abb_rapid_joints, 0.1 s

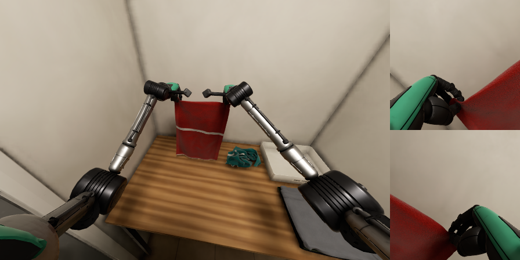R joints 59 11 -43 80 3 -66 43, 712 -46 462, 50 1 -87, 87 0 50, 0, tips 16 47 121, 22 59 126, 3 56 125, -13 51 121, -28 53 109. L joints 46 14 -16 87 7 -63 17, 714 197 459, 50 1 -87, -87 -1 -50, 0, tips 17 -48 121, 29 -58 126, 3 -57 125, -13 -52 121, -27 -54 109. Torso joints 456. Base. Head 9 35. Camera 117 14 732, 79 12 -60, 15 -99 0
T_ROB_R: MoveAbsJ [59.1,11.5,-43.0,80.4,2.7,-65.6,43.5], vmax, fine, tool0;
T_ROB_R: g_MoveTo 0.0;
T_ROB_R: Set_thumb [15.7,46.9,121.2];
T_ROB_R: Set_index [22.5,59.4,126.0];
T_ROB_R: Set_middle [3.1,55.9,125.3];
T_ROB_R: Set_ring [-12.7,51.1,121.2];
T_ROB_R: Set_little [-28.0,52.8,109.2];
T_ROB_L: MoveAbsJ [46.1,14.1,-16.0,87.4,6.6,-62.9,17.2], vmax, fine, tool0;
T_ROB_L: g_MoveTo 0.0;
T_ROB_L: Set_thumb [17.2,-47.9,121.3];
T_ROB_L: Set_index [29.4,-58.2,125.7];
T_ROB_L: Set_middle [3.1,-57.2,124.6];
T_ROB_L: Set_ring [-12.8,-51.6,121.4];
T_ROB_L: Set_little [-27.1,-54.4,109.1];
Set_torso [456.4];
Set_base [0.0,0.0,0.0];
Set_head [8.6,35.5];

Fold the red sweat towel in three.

T_ROB_R: MoveAbsJ [55.6,12.7,-43.5,83.9,0.8,-65.8,45.0], vmax, fine, tool0;
T_ROB_R: Set_thumb [20.8,77.3,102.2];
T_ROB_R: Set_index [19.4,34.6,114.7];
T_ROB_R: Set_middle [4.7,45.4,120.1];
T_ROB_R: Set_ring [-12.7,51.0,121.2];
T_ROB_L: MoveAbsJ [41.8,15.0,-15.7,90.9,6.0,-62.1,17.8], vmax, fine, tool0;
T_ROB_L: Set_thumb [20.9,-77.5,102.4];
T_ROB_L: Set_index [19.7,-37.5,116.1];
T_ROB_L: Set_middle [4.3,-47.0,119.8];
T_ROB_L: Set_ring [-12.8,-51.5,121.5];
T_ROB_L: Set_little [-27.0,-54.3,109.1];
Set_base [-0.1,0.0,0.0];
Set_head [8.4,35.6];
